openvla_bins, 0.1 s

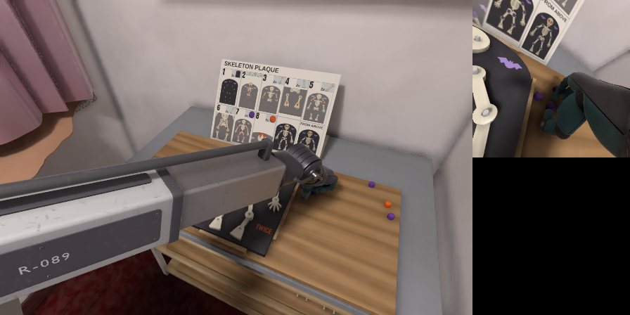R 227 103 778, 6 76 65, 72 -48 50, 9, tips 18 28 104, 18 68 105, 7 36 86, -9 32 79, -18 32 70. Base. Camera 1382, -6 -75 -66

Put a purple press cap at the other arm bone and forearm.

128 129 129 128 128 128 5 128 129 128 128 127 128 128 128 128 128 128 128 128 128 128 128 128 128
